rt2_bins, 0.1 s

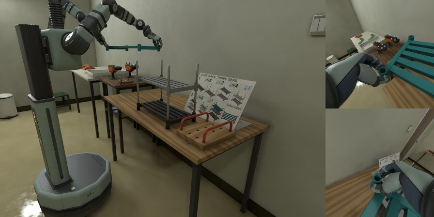R 656 -238 1140, 47 12 -87, 25 -97 0, 17, tips 12 22 104, 20 51 105, 5 51 104, -8 36 47. L 421 116 1143, 51 -19 -84, -35 -94 0, 18, tips 13 -22 104, 19 -53 105, 5 -51 105, -9 -36 47. Base. Camera -325 -1273 1147, 67 67 -33, 71 -70 1

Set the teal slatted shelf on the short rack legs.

0 128 129 129 128 128 128 250 128 128 128 128 128 128 128 128 128 128 128 128 128 129 128 128 128 128 245 128 128 128 128 128 128 128 128 128 128 128 128 128 126 127
